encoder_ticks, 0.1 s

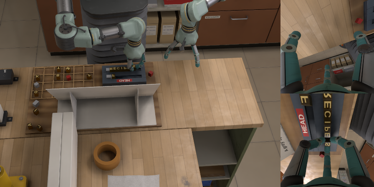R joints 82 8 -90 105 -134 111 97, 402 40 905, 0 -1 -100, -81 59 -1, 16, tips 0 -15 147, 15 9 147, -14 8 146. L joints 104 52 -103 115 -115 103 -60, 443 261 990, 0 0 -100, 0 -100 0, 142, tips 0 82 147, 71 -41 147, -71 -41 147. Torso joints 370. Base. Camera 1572 -190 2214, -60 14 -78, 19 98 2
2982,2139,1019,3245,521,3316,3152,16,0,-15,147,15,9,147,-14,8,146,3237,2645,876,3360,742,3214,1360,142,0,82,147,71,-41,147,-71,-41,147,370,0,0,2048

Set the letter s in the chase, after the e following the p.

2974,2139,1014,3243,514,3310,3154,1,0,-10,145,9,4,144,-10,6,144,3237,2645,876,3360,742,3214,1361,142,0,82,147,71,-41,147,-71,-41,147,370,0,0,2048
